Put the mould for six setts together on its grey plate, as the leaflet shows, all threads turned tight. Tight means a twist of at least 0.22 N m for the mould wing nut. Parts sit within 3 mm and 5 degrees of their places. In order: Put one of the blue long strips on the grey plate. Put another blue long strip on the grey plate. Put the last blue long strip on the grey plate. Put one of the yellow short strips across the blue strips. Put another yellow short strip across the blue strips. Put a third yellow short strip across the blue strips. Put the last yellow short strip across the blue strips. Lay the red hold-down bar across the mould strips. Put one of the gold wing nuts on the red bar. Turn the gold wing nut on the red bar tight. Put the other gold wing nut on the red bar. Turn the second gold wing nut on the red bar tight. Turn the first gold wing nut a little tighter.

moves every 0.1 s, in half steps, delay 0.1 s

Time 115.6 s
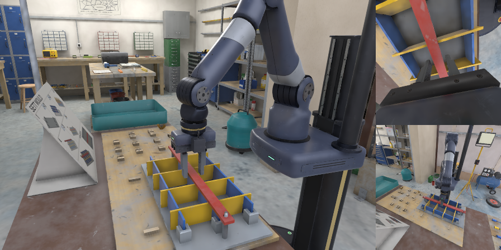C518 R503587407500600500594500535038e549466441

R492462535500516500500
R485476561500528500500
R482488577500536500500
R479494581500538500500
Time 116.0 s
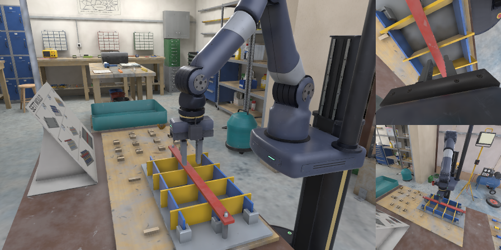C518 R501580414500600500597500524030e551462447

R479498581500538500500
R479498579500536500500
R479500581501536502500
R479500581503538501500
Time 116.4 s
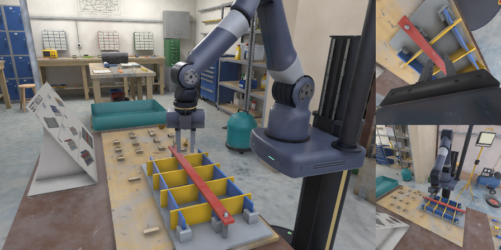C518 R496580434500600500600500492030e550460457

R479498579502538499500
R479498579500538500500
R479498579500536500500
R479500579500536500500
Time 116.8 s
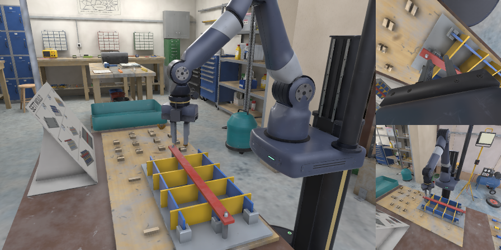C518 R492580449500600500594500467030e549460463

R479500579503538501500
R479498581503538501500
R479498579500536500500
R479500581500538500500
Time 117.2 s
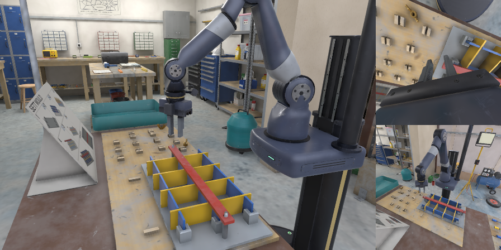C518 R487580468500600500580500439030e546461473

R481500578500538500500
R479498579501536502500
R478500577503536501500
R479500579502538499500
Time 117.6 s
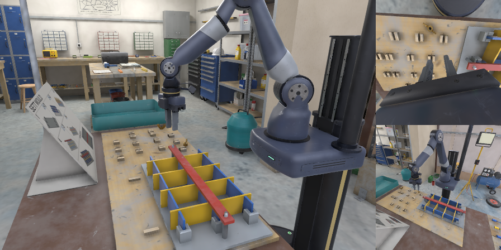C518 R482580486500600500560500420030e543463480

R479498579500538500500
R481498578500536500500
R479500579503538501500
R479500579502538499500
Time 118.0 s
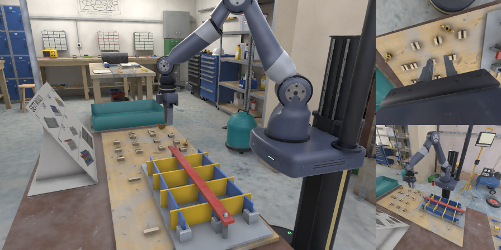C518 R478580501500600500538500407030e540466486

R479500579500538500500
R479500579500536500500
R478498577501536502500
R480498576501536502500
